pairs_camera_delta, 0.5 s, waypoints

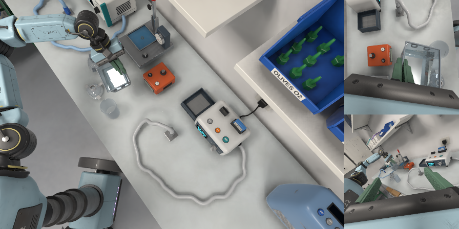R -100 405 501, 9 -93 37, 94 21 28, 110. L -198 -173 818, 35 55 76, -90 42 12, 3. Camera 939, 4 -30 -95

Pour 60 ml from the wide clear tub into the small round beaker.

R: position x=+0 y=+0 z=+0 | L: position x=-15 y=+27 z=-4 rotation rx=+4.2 ry=+1.5 rz=-0.3 grip=-3
